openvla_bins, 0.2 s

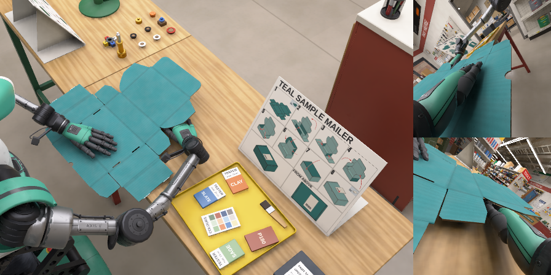R -105 14 1591, -15 30 94, -34 -91 24, 28, tips 56 104 74, 26 141 100, 5 153 103, -18 145 97, -40 121 88. L -407 63 1572, 37 67 64, -86 -1 51, 31, tips 55 -104 75, 27 -144 97, 4 -156 99, -18 -147 94, -40 -124 84. Base. Camera 2048, 0 -61 -79

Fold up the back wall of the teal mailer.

119 117 122 136 118 122 69 128 128 129 128 125 131 128 127 129 128 128 128 128 128 128 127 128 127 118 127 133 40 128 128 128 128 128 128 128 130 130 128 129 128 128 127 128 128 128 128
